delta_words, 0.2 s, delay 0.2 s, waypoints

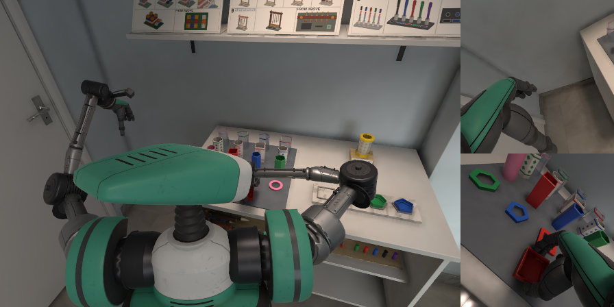R 29 758 762, 0 100 0, 12 0 99, 55, tips 15 12 124, 24 82 125, 6 82 125, -10 40 65, -21 39 58. L -440 498 901, 0 100 0, 1 0 -100, 96, tips 15 12 123, 21 -106 124, 4 -106 125, -13 -107 122, -28 -104 102. Base. Camera 784, -3 59 81, 100 5 0

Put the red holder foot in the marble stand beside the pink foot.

R right 10 up 15 close 15t501523497i499488499m500488498r500500496l501501496 L left 1 down 1 near 1 tipaway 0 B501500500
